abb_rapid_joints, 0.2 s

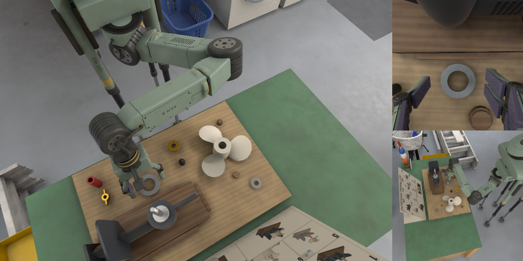R joints -37 104 74 116 84 95 -78, 663 -168 69, 24 -1 -97, -5 -100 0, 84. Torso joints 614. Base. Camera 863 -102 736, -37 20 -91, 51 86 -2
MoveAbsJ [-37.4,104.1,74.1,116.4,84.2,94.5,-77.8], vmax, fine, tool0;
g_MoveTo 84.2;
Set_torso [613.9];
Set_base [0.0,0.0,0.0];

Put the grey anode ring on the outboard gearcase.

MoveAbsJ [-37.3,103.6,74.9,116.7,84.9,94.0,-78.0], vmax, fine, tool0;
Set_base [0.0,0.1,0.0];
